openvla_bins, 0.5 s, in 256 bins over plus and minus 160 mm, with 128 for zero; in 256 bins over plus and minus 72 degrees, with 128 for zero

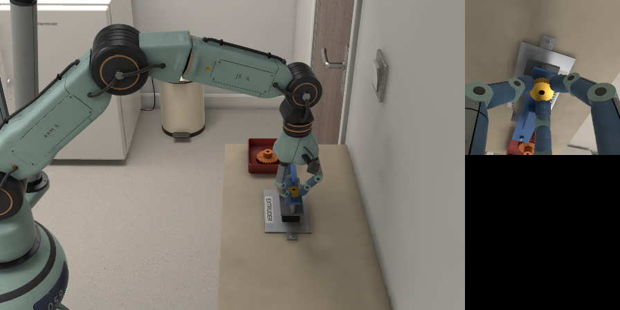R 133 74 1295, 1 83 55, -97 -12 19, 20, tips 0 -19 145, 16 8 145, -15 10 145. Base. Camera 890, 0 -83 -55

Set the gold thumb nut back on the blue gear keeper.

128 132 130 128 128 128 9 128 128 128 128 128 128 128 128 128 128 128 128
